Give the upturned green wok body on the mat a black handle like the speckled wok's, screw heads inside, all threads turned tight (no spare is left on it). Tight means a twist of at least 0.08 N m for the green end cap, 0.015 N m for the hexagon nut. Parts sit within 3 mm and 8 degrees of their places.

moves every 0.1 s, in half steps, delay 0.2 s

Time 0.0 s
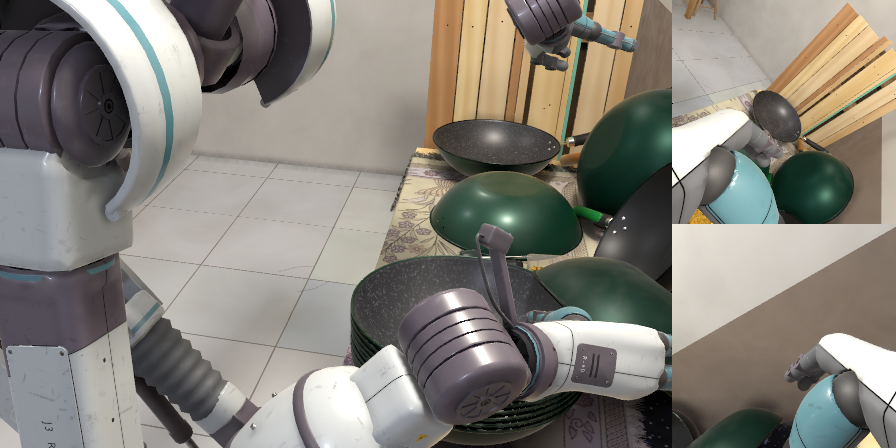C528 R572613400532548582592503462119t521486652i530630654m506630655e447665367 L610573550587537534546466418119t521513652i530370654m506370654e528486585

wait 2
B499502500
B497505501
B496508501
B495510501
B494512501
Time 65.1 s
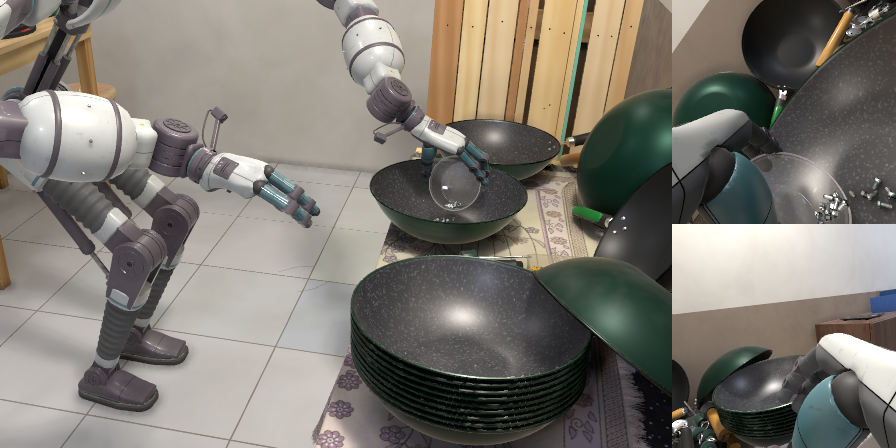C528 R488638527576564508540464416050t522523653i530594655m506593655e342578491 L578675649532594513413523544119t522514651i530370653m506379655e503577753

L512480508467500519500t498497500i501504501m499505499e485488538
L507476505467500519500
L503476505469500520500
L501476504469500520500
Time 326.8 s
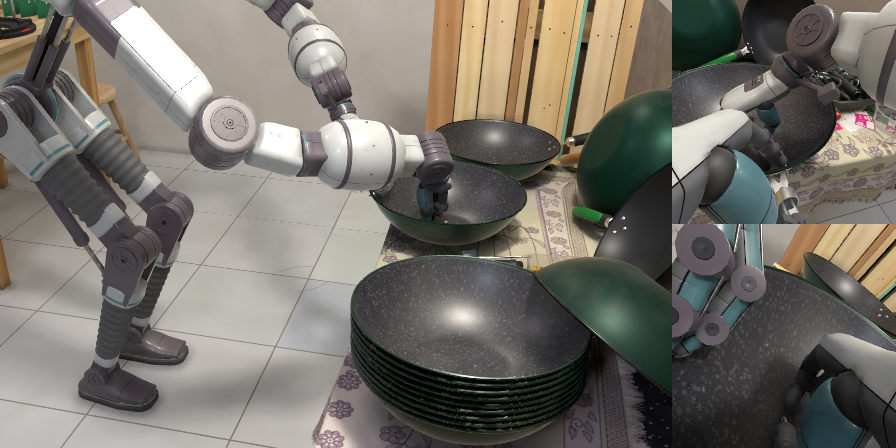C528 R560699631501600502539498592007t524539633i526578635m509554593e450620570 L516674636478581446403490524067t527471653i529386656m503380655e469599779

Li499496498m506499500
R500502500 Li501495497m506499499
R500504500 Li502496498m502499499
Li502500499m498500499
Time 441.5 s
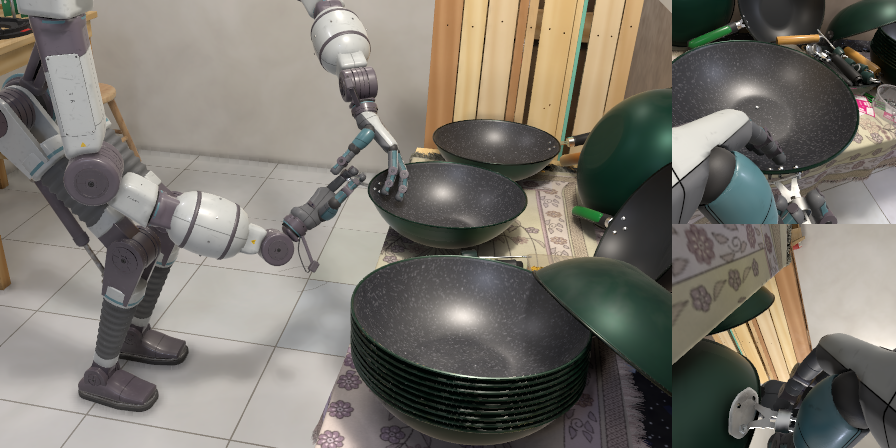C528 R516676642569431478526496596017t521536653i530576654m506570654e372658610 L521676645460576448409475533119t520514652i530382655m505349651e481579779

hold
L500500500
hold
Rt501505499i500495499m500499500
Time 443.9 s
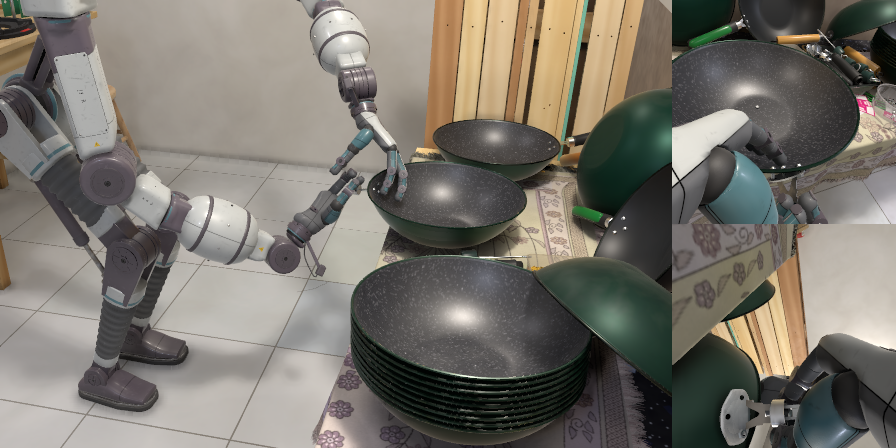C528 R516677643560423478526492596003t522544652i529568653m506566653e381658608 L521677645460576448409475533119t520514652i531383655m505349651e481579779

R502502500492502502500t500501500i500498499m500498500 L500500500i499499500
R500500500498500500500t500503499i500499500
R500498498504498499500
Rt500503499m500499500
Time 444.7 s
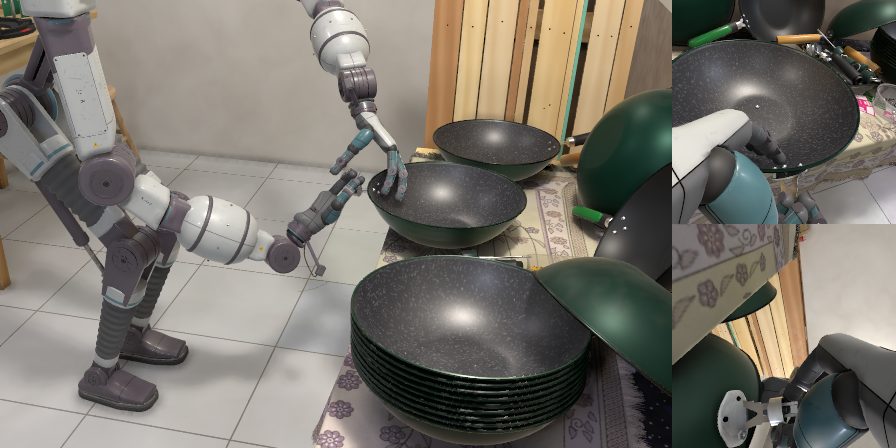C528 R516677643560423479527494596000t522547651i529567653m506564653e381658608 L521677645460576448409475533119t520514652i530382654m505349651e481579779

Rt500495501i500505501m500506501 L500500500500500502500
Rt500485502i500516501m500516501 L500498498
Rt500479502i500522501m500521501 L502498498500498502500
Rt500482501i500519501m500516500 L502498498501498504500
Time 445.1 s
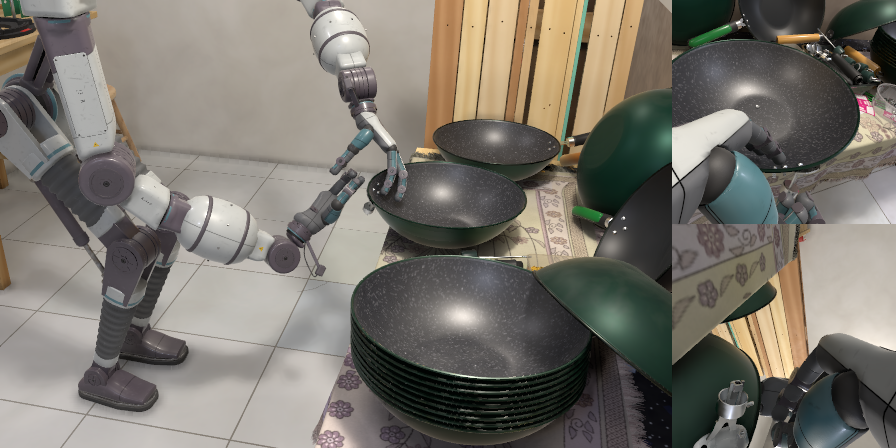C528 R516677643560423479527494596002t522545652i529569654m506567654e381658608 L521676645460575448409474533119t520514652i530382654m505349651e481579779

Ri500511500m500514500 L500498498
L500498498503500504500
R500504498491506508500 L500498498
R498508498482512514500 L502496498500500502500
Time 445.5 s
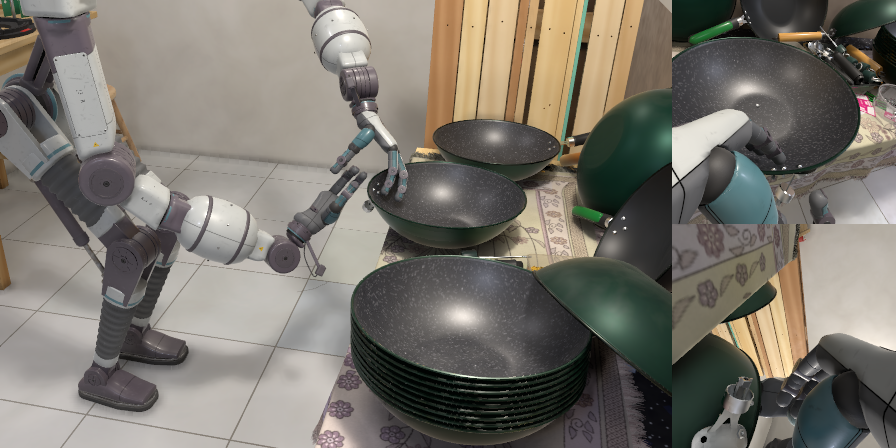C528 R516677643560423479527494596043t522526653i530590655m506588654e381658608 L521676645459575448409472532119t520514652i530382654m505349651e482578778

R495508497479514518500 L502496498500498502500
R497506496479514518500 L502498498501498504500
R499508496479514518500 L500500498
R500510498479514518500 L502498498500500502500
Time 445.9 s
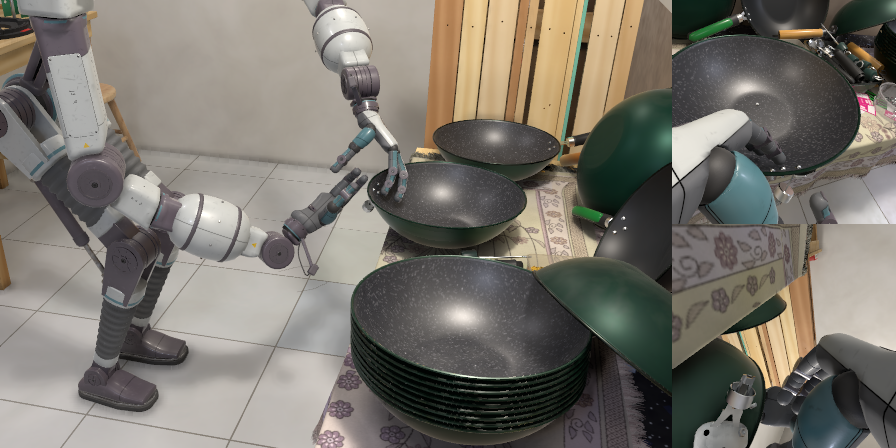C528 R516679642566427483534509593046t522525653i530591654m506591654e371658607 L521675644457574448410470531119t520514652i530382654m505349651e482578778

R500508498479514518500 L500498498501500504500
R498508500479514518500
R498508498479514518500 L498500498503500504500
R500508498479514518500
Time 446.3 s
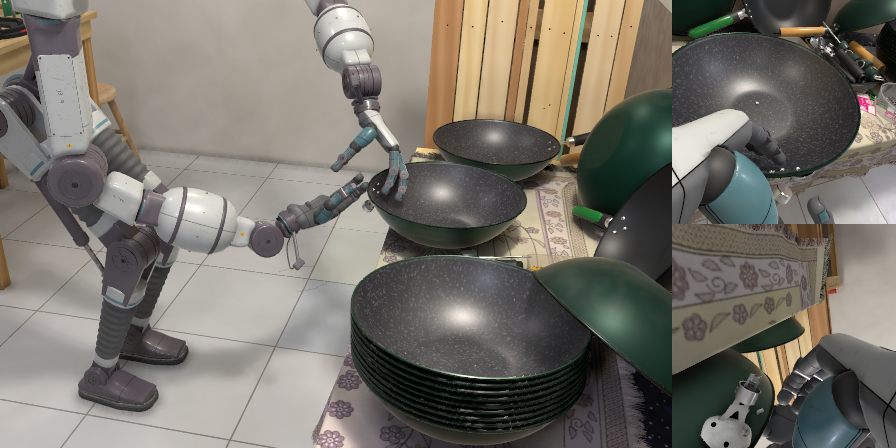C528 R516681642575435487542531585046t522525653i530591654m506591654e362658608 L521675644455573449411467531119t520514652i530382654m505349651e483577777

R500506498479514518500 L500500498500500502500
R500506500479514518500 L500500500500500502500
R498508500479514518500 L500498500500500502500
R500506498481514516500 Le505492497
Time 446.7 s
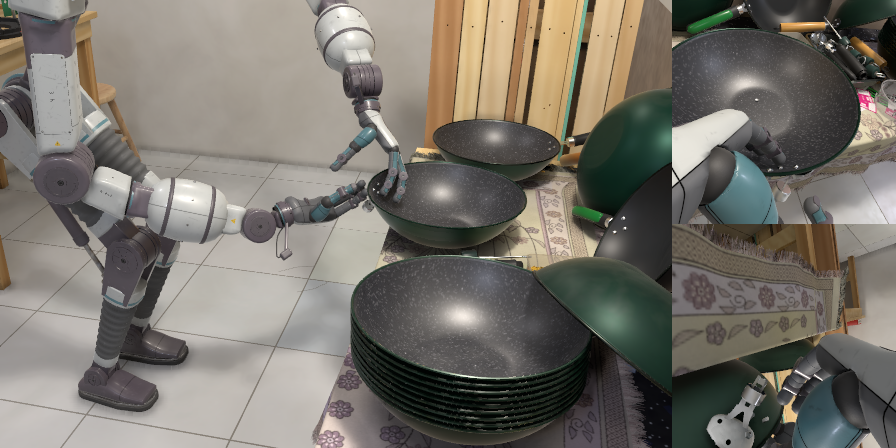C528 R516683641581443489545548575046t522525653i530591654m506591654e355657611 L521675644454573449411465530119t520514652i530382654m505349651e484577777

R500504498488508511500 L502500500
hold
hold
hold
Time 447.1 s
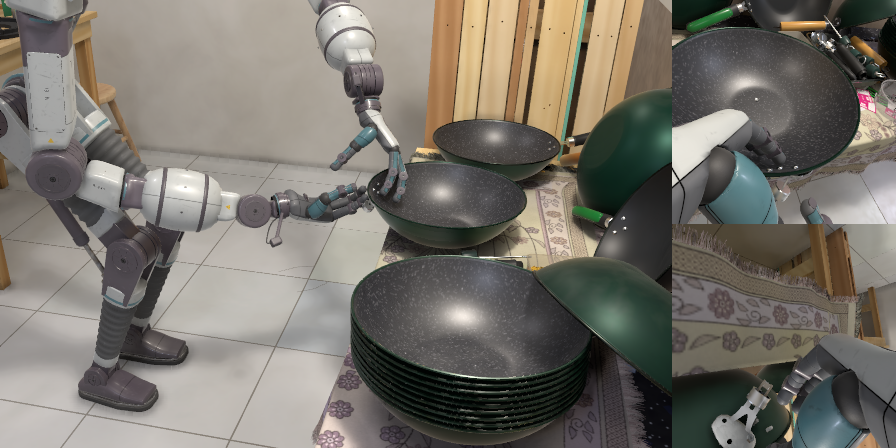C528 R516684641586450489544561566046t522525653i530591654m506591654e352657613 L521675644454573449411465530119t520514652i530382654m505349651e485576776

hold
hold
R500498502
hold
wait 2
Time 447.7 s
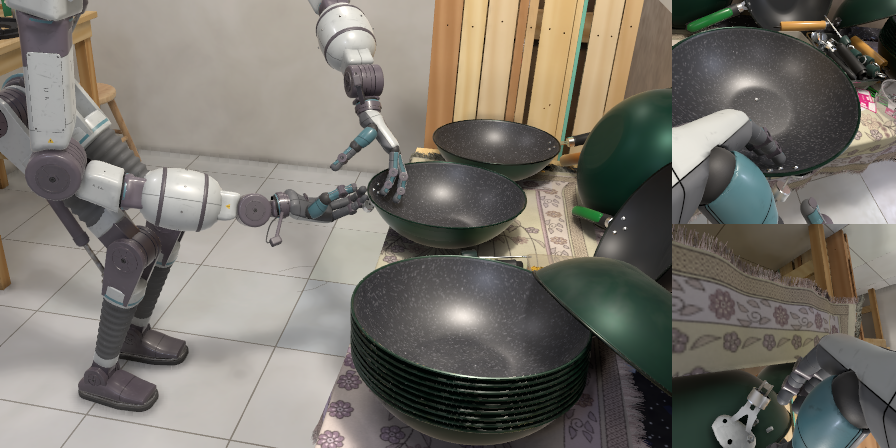C528 R516684641586450489544561566046t522525653i530591654m506591654e352657613 L521675643454573450411465530119t520514652i530382654m505349651e485576776

R494502499487502507500
R487506498474506513500
R485506497469506516500
R487506496469504518500
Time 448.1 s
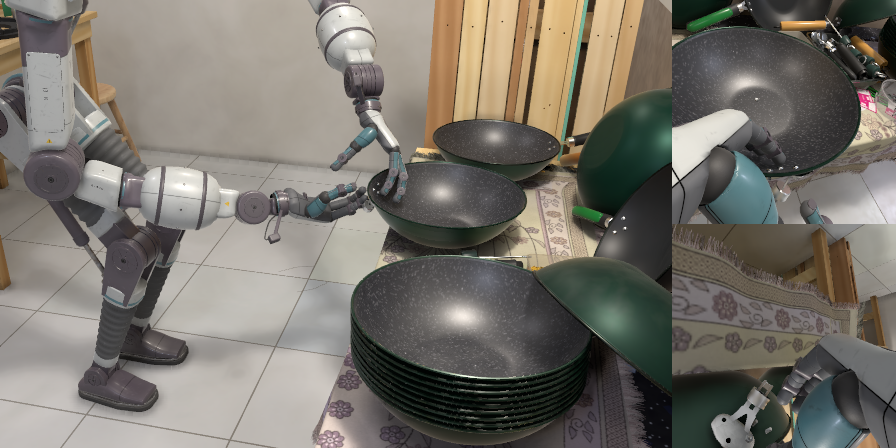C528 R515685641588453492542569559046t522525653i530591654m506591654e350656612 L521675643454573450411465530119t520514652i530382654m505349651e485576776

R487506496469504518500
R487506496469506516500
R487504498471506516500e498500472
R487504498471506516500
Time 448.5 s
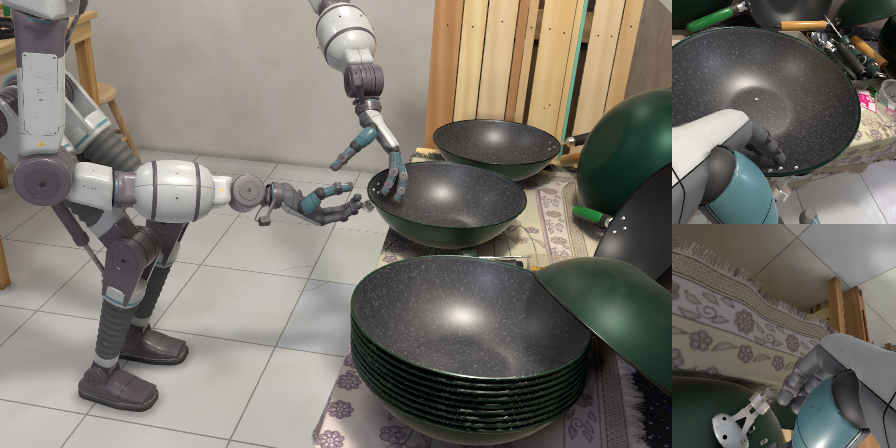C528 R512687641593464498534586539046t522525653i530591654m506591654e348656603 L521675643454573450411465530119t520514652i530382654m505349651e485576776

R487504498471506516500
R489504498469506516500
R490504500469504518500
R490506500471506516500e520502478
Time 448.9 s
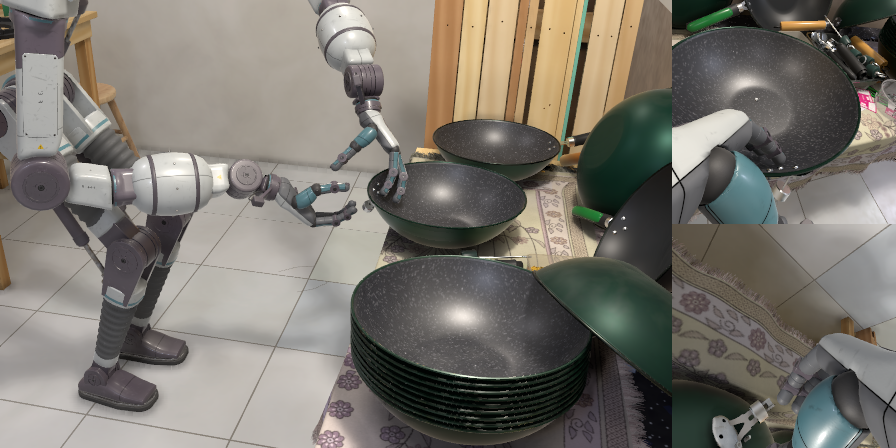C528 R509688641597476501523596517046t522525653i530591654m506591654e349656597 L521675643454573450411465530119t520514652i530382654m505349651e485576776

R496506499471510508500e520504498
R502508500471514500500e520504518
R506510501474516493500e522504530
R510510500475518489500e529504531
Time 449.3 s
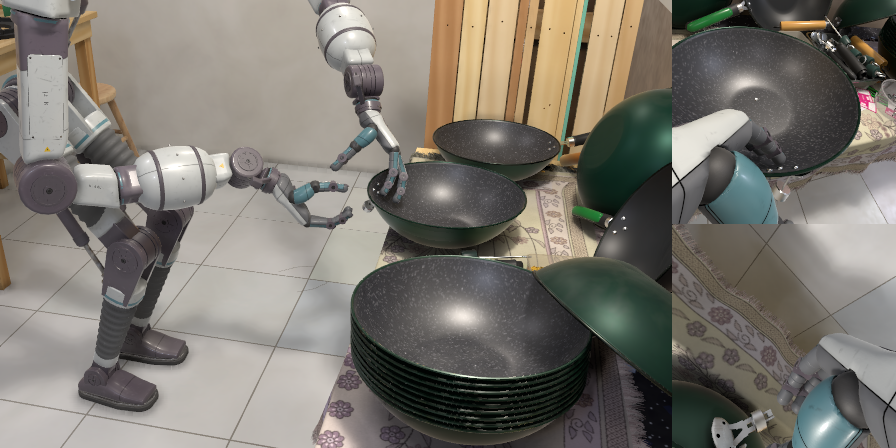C528 R508690640599484499516598494046t522525653i530591654m506591654e353657596 L521675643454573450411465530119t520514652i530382654m505349651e485576776

R512512500473520487500e537506523
R514512499473520487500e548506515
R512512500475520487500e555504509
R512510498475520487500e551502520
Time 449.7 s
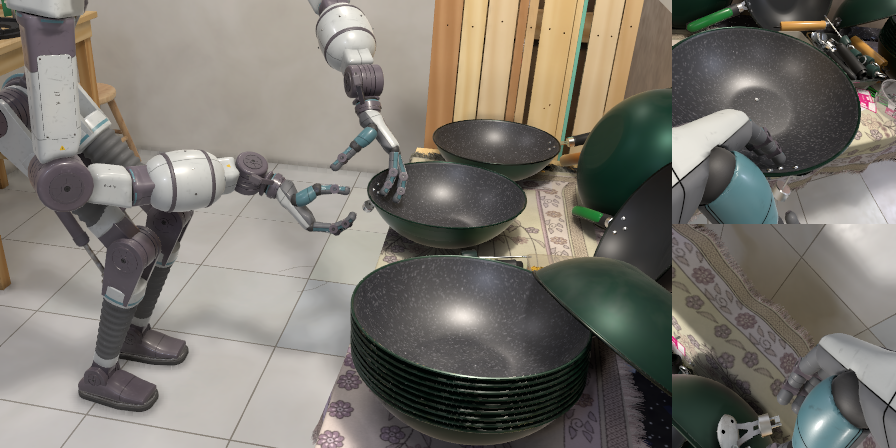C528 R510692640596474490523593471046t522525653i530591654m506591654e361658600 L521675644454573450411465530119t520514652i530382654m505349651e485576776

R512510498473518487500
R512510498473518487500
R512512498475520487500
R514512497475520487500
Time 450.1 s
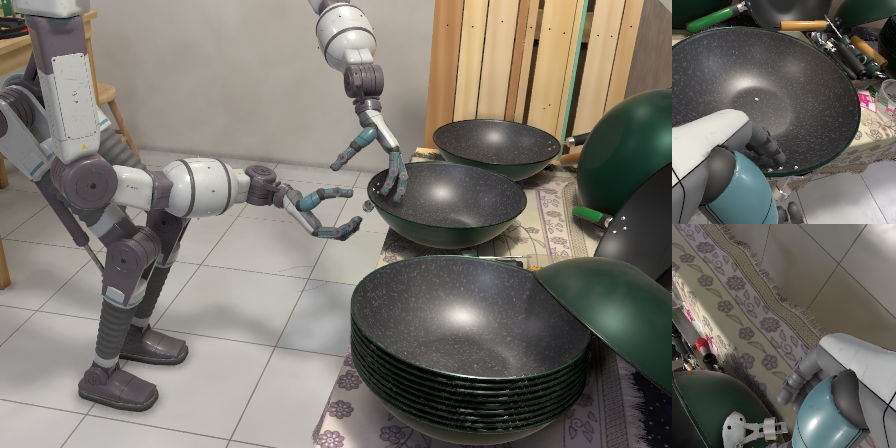C528 R512693639591461484526582450046t522525653i530591654m506591654e372658605 L521675644454573450411465530119t520514652i530382654m505349651e485576776

R516510497475518487500e568494525
R521504494477514486500e577490509
R534492487491500484500e562492484
R542482485503486483500e542494463
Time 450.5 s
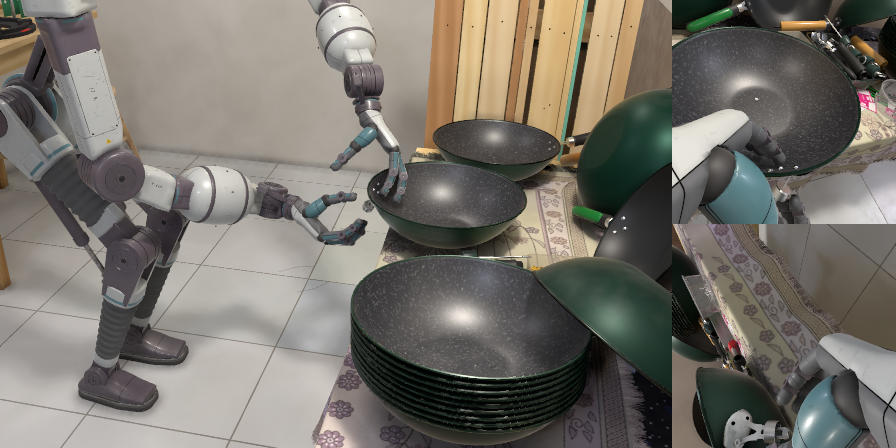C528 R516694638584448481527568432046t522525653i530591654m506591654e386657611 L521675644454573450411465530119t520514652i530382654m505349651e485576776

R529486490504486489500e520498469
R511494496
R500500500
hold
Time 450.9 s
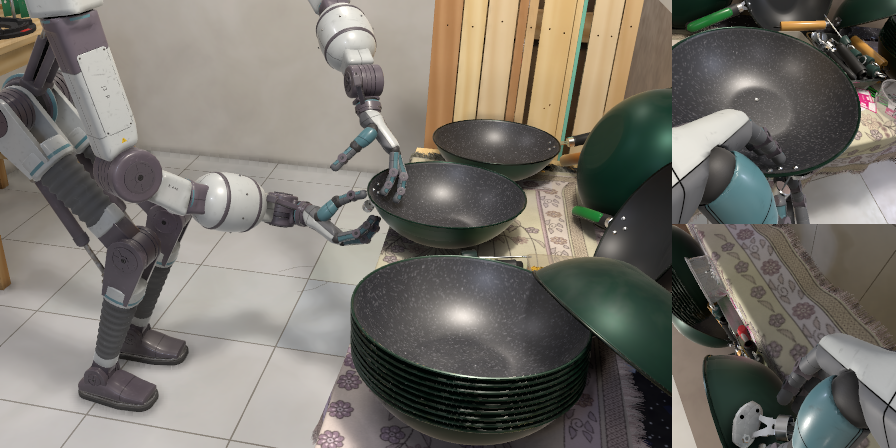C528 R521691636580441487538566435046t522525653i530591654m506591654e392656606 L521675643454573450411465530119t520514652i530382654m505349651e485576776

Rt500503500i500499500m500498500
R498498502t500506500i500495500m500495500
R499496504
Rt500505500i500495500m500495500
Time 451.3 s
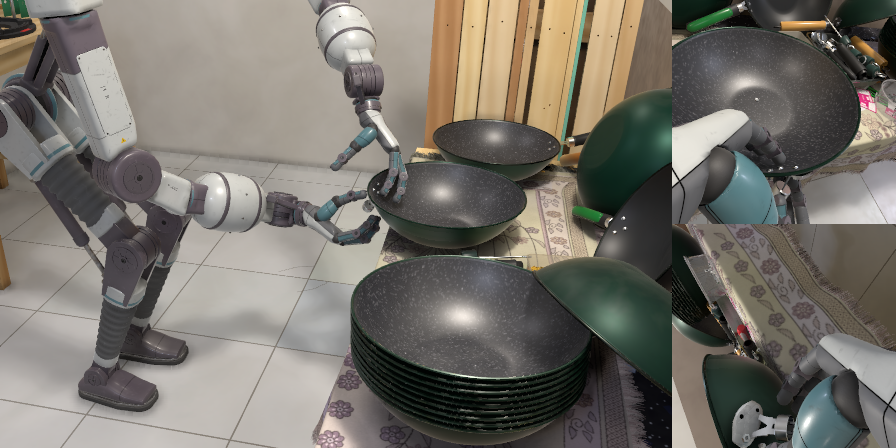C528 R521691636580442487537566435042t522527653i529590654m506590654e392656606 L521675643454573450411465530119t520514652i530382654m505349651e485576776

Rt500504500i500495500m500495500
Rm500495500
Rt499504500i500495500m500495500
Rt499504500i500495500m500495500
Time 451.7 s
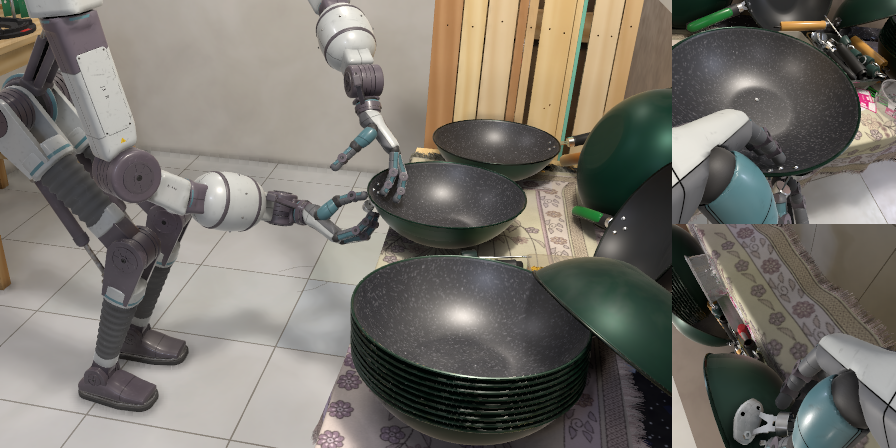C528 R521691637580442487537566435030t522532653i529583654m506583654e392656606 L521675644454573450411465530119t520514652i530382654m505349651e485576776

Rt500504500i500495500m500495500
Rt500504500i500495500m500495500
Rt500501500i500499500m500499500
Rt501506498i500497499m500499499
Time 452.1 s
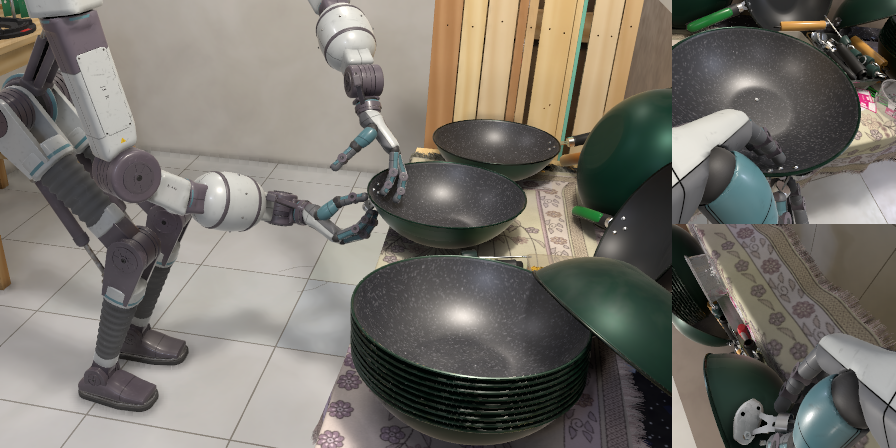C528 R521691637580442487537566435023t521535654i529579655m506578655e392656606 L521675644454573450411465530119t520514652i530382654m505349651e485576776

Rt501512497i500494498m500498498
Rt501515496i500492497m500496498
hold
Ri500491498m500495499
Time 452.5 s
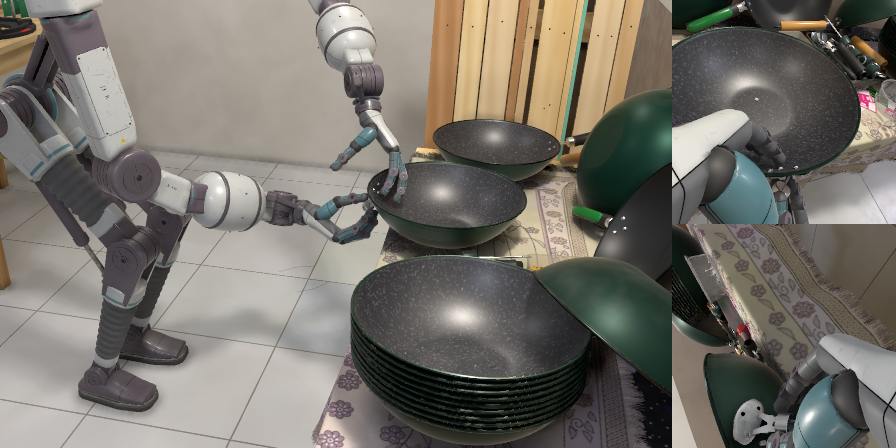C528 R521691637580442487537566435021t522537653i530578654m506578654e392656606 L521675643454573450411465530119t520514652i530382654m505349651e485576776

hold
R498500500502498502500
R497498505511494506500
R494494509520492510500
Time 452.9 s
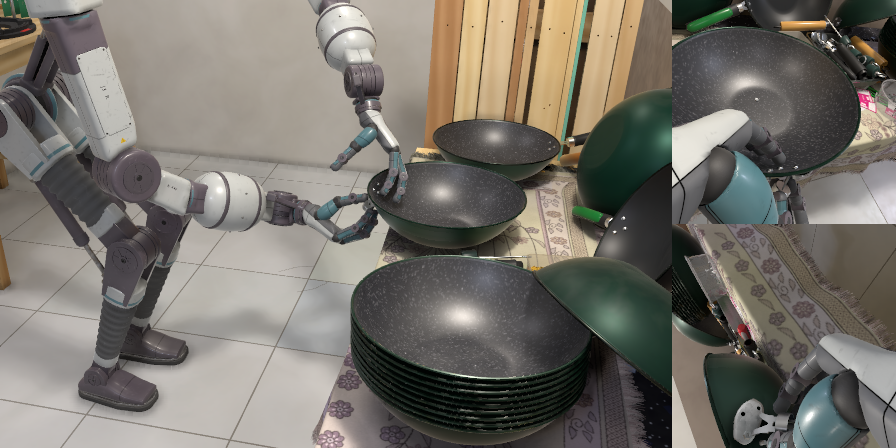C528 R521691637580442487538567435020t521537653i530577655m505578655e391656605 L521675644454573450411465530119t520514652i530382654m505349651e485576776

R492492510525490511500
R492492510527488511500
R492492510525486511500
R491490508525486511500
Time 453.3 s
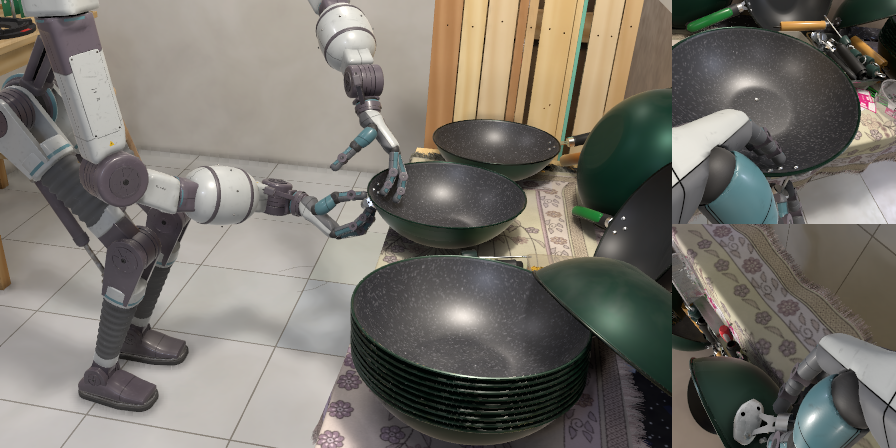C528 R520690638586451483536580451020t521537653i530577655m505578655e383658602 L521675644454573450411465530119t520514652i530382654m505349651e485576776

R491490506523486514500
R491490504523486512500
R493490505524486505500
R497492505523486502500
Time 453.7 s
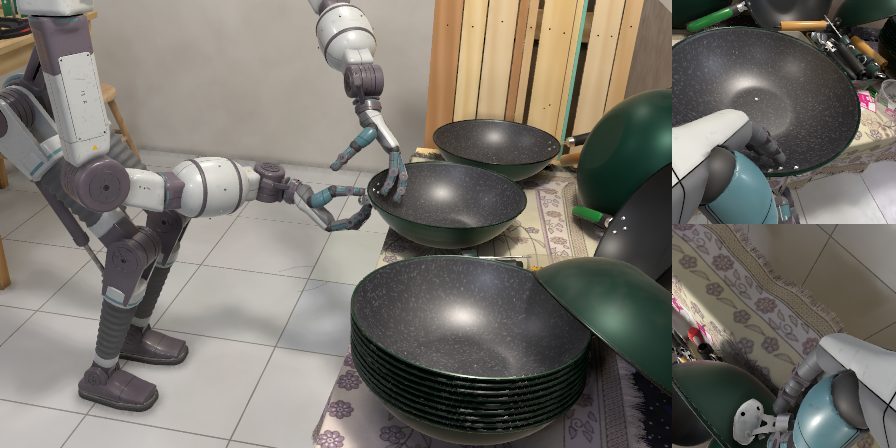C528 R518688640591462484532590470020t521537653i530577655m505577655e375658597 L521675643454573450411465530119t520514652i530382654m505349651e485576776

R497494505522486500500
R496494503522486500500
R495494503522486500500
R496492503524486499500
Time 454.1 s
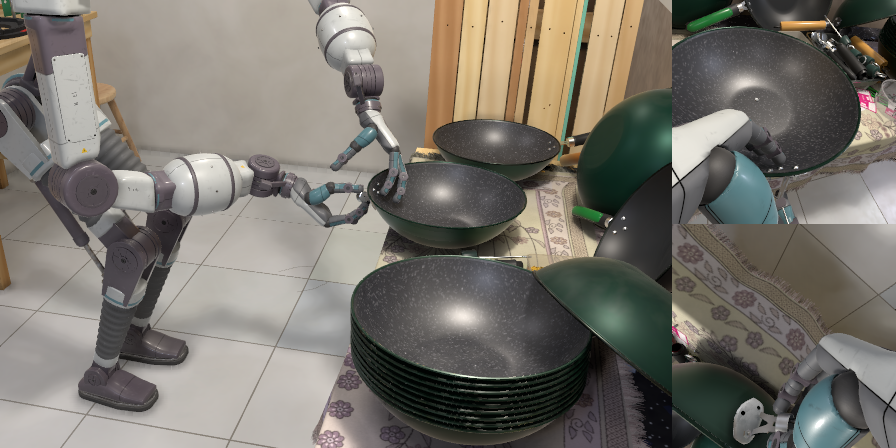C528 R518687641593465487534594490020t521537653i530577655m505577655e371658591 L521675643454573450411465530119t520514652i530382654m505349651e485576776

R496494501522486500500
R496494501522486498500
R496494501522486498500
R496494501520486500500
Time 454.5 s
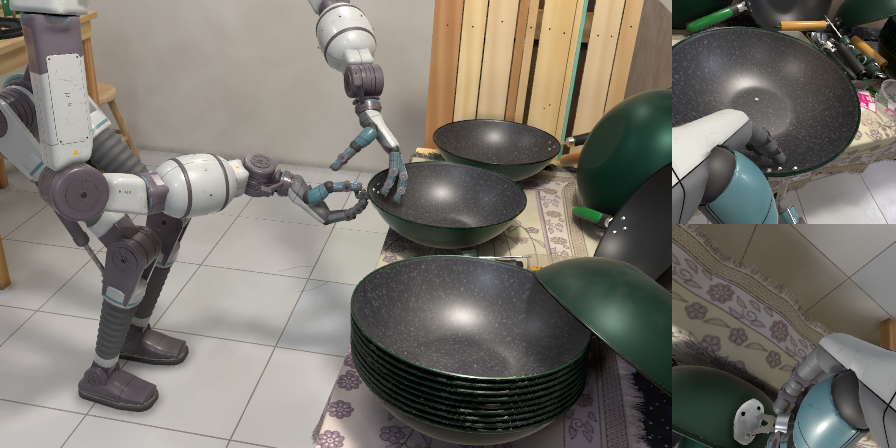C528 R517685642593466491535593513020t521537653i530577655m505577655e369657584 L521675643454573450411465530119t520514652i530382654m505349651e485576776

R498496498512490500500
R498498500
hold
hold
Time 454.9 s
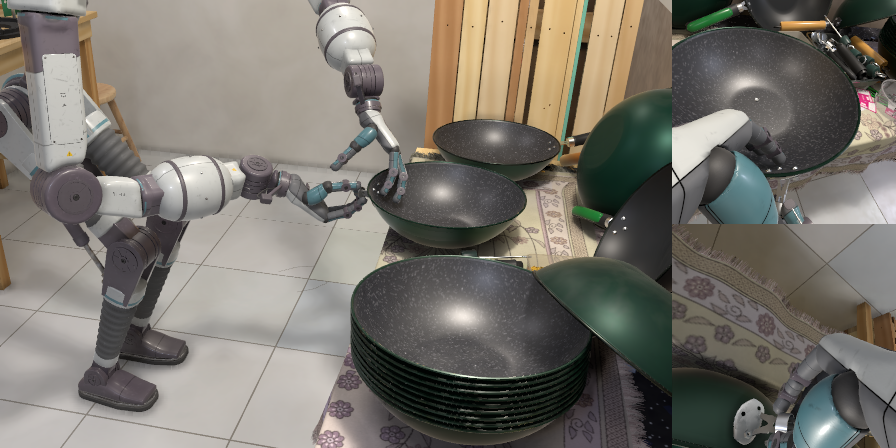C528 R517684642594466493534591522020t521537653i530577655m505577655e368656579 L521675643454573450411465530119t520514652i530382654m505349651e485576776

R498498500512494498500
R498496500525488495500
R498494500529486492500
R496492501529486492500
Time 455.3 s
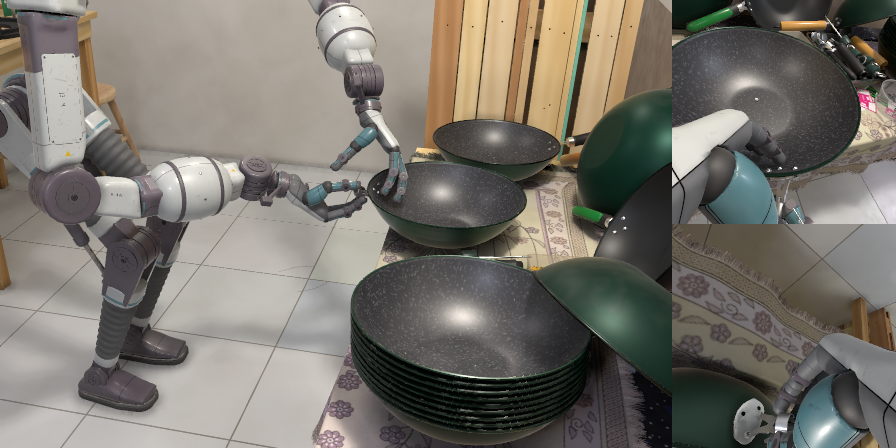C528 R516683642593464494536587534020t521537653i530577655m505577655e367655578 L521675643454573450411465530119t520514652i530382654m505349651e485576776

R496494503529486494500e473500507
R498494500527488495500e473502518
R496496499525488495500e483500505
R496498499524488495500e513492463
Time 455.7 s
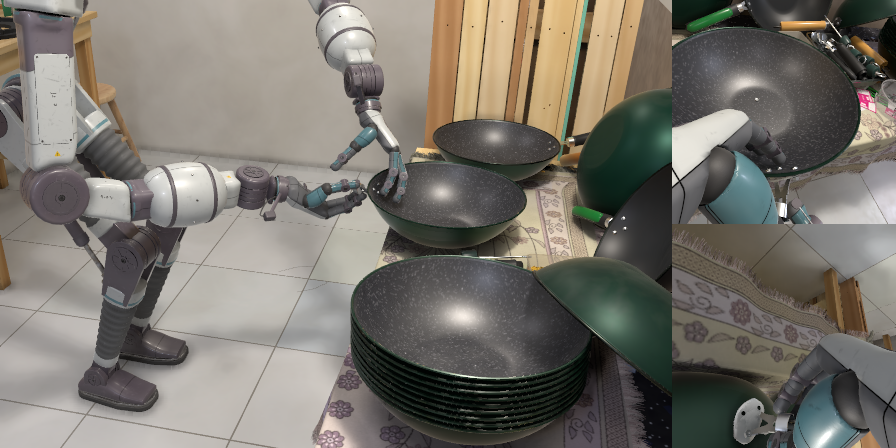C528 R516682642592461494536577553020t521537653i530577655m505577655e361655580 L521675644454573450411465530119t520514652i530382654m505349651e485576776

R498498498524488495500
R497496496525488493500
R497496495527488493500
R497496495529486494500
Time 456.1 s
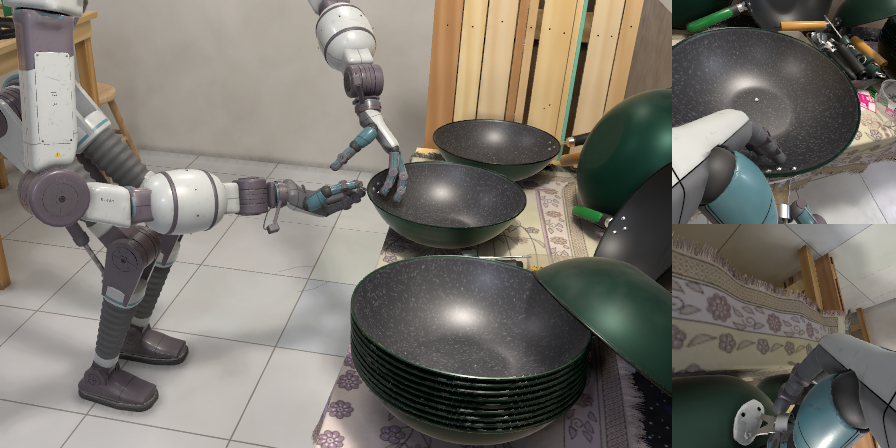C528 R515681642590458495534564569020t521537653i530577655m505577655e369652565 L521675643454573450411465530119t520514652i530382654m505349651e485576776

R497494496529486494500
R497494495529486494500
R497496495524488495500
R499498496512492498500
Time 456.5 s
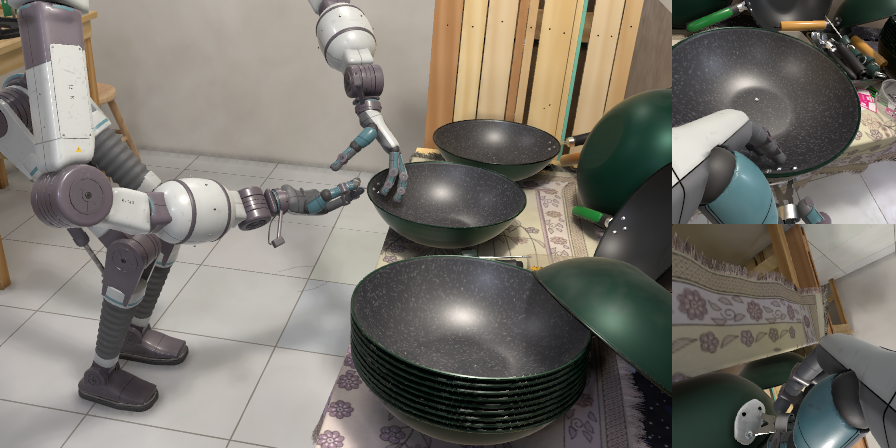C528 R514679641589454494529545584020t521537653i530577655m505577655e384644550 L521675644454573450411465530119t520514652i530382654m505349651e485576776

hold
hold
R500496502510500498500 L498502500500500498500
R502494502522498498500 L498502502499500494500
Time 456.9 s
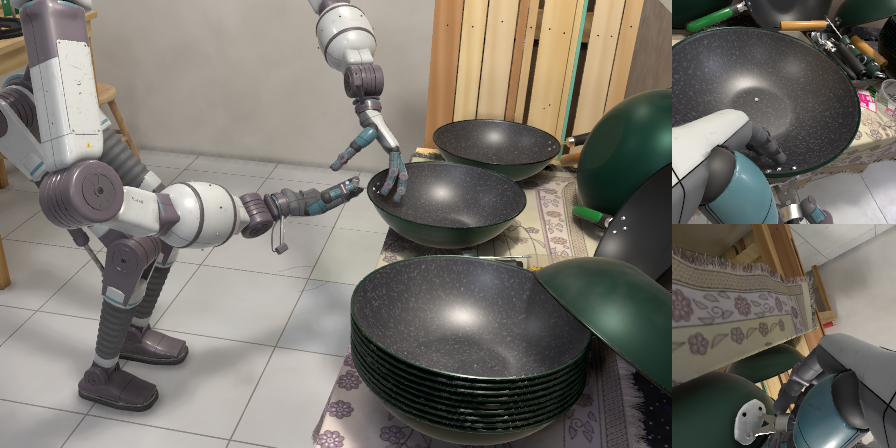C528 R514679641588454494527540588020t521537653i530577655m505577655e388642548 L521675643454573450411465530119t520514652i530382654m505349651e485576776

R502494502524496499500 L496504503498500492500
R500494502524496499500 L498504502497502495500
R498494502522496500500 L498502500497502495500
R500494500518496498500 L498502502496500493500
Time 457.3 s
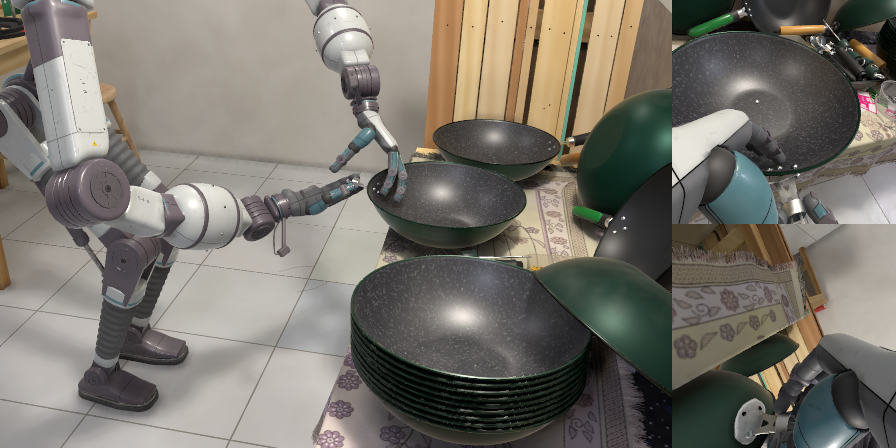C528 R514678641588454488525524594020t521537653i530577655m505577655e391642548 L520676644457574449410469531119t520514652i530382654m505349651e483577777

R502496500516496497500 L496504503498500492500
R500498500516496497500 L496504503499502494500
L498502500
hold
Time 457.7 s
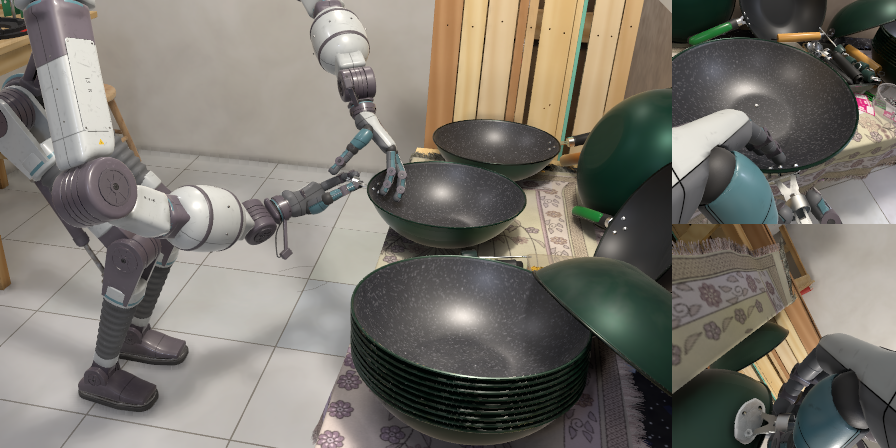C528 R514677641588455485522511597020t521537653i530577655m505577655e394641548 L520676644460576448409474533119t520514652i530382654m505349651e481579779

R500500500500500500500
hold
hold
R500500502
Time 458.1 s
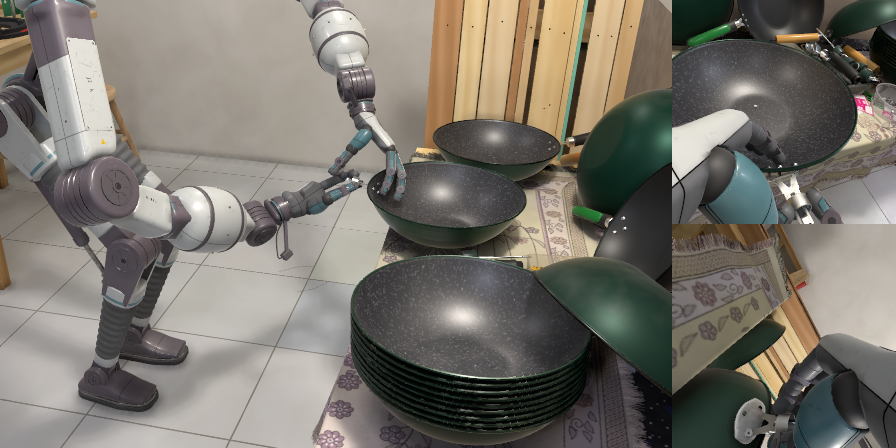C528 R514677641588455485522510597020t521537653i530577655m505577655e395641548 L520676644460576448409475533119t520514652i530382654m505349651e481579779

hold
R502502502499502496500
R502504502498502492500
R500506502498502492500
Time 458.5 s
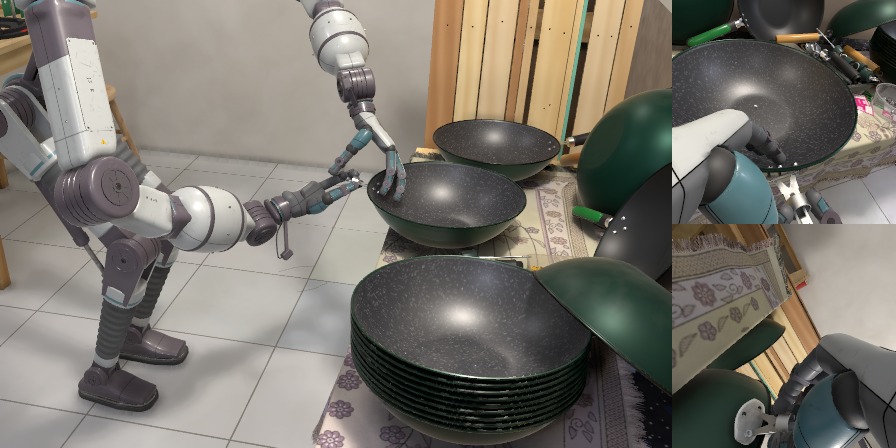C528 R514677641587453484523510597020t521537653i530577655m505577655e395642549 L520676644460576448409475533119t520514652i530382654m505349651e481579779

R500504500498500492500t502513497i499491497m501495498 Li501501501
R502504500500500490500
R502504500498500490500 Li501502501
Li500502500
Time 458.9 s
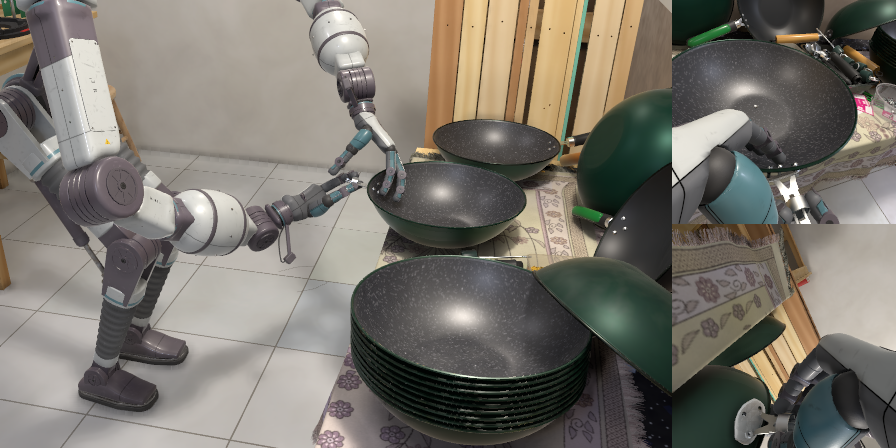C528 R514678641584448484524509597020t521537653i530577654m506577655e397642551 L520676644460576448409475533119t520514652i530382655m505349651e481579779

Li499502500
Li498500499
Li498500499
Li498499499
